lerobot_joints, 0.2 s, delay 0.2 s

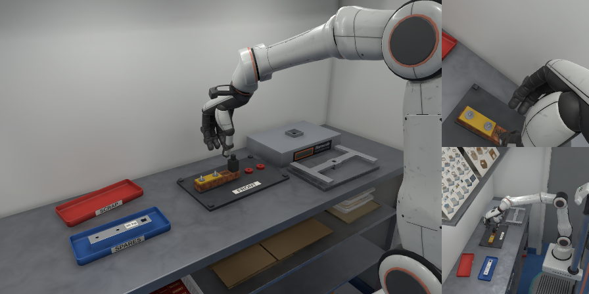R joints -4 6 102 -5 42 -19, 663 81 139, 0 0 -100, 99 16 0, 46, tips 21 33 176, 30 100 178, 6 100 178, -17 101 173, -39 104 155. Torso joints 368. Base. Camera -151 450 531, 83 -38 -40, -43 -90 -3
{"j1.pos": -4.4, "j2.pos": 5.6, "j3.pos": 101.9, "j4.pos": -5.3, "j5.pos": 41.6, "j6.pos": -19.0, "grip.pos": 34, "thumb_x.pos": 21.4, "thumb_y.pos": 33.0, "thumb_z.pos": 176.5, "index_x.pos": 29.8, "index_y.pos": 100.0, "index_z.pos": 178.2, "middle_x.pos": 5.6, "middle_y.pos": 100.1, "middle_z.pos": 177.6, "ring_x.pos": -17.4, "ring_y.pos": 101.2, "ring_z.pos": 172.7, "little_x.pos": -39.3, "little_y.pos": 103.8, "little_z.pos": 155.3, "t1.pos": 368.4, "forward.pos": 0.0, "left.pos": 0.0, "turn_left.pos": 0.0}

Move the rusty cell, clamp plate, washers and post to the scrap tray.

{"j1.pos": -5.6, "j2.pos": 7.2, "j3.pos": 105.8, "j4.pos": -4.1, "j5.pos": 35.0, "j6.pos": -16.2, "grip.pos": 34, "thumb_x.pos": 21.3, "thumb_y.pos": 33.1, "thumb_z.pos": 176.0, "index_x.pos": 29.6, "index_y.pos": 100.0, "index_z.pos": 178.1, "middle_x.pos": 5.6, "middle_y.pos": 100.5, "middle_z.pos": 177.8, "ring_x.pos": -17.4, "ring_y.pos": 101.3, "ring_z.pos": 172.8, "little_x.pos": -39.2, "little_y.pos": 103.6, "little_z.pos": 155.3, "t1.pos": 368.4, "forward.pos": -0.2, "left.pos": 0.0, "turn_left.pos": 0.0}
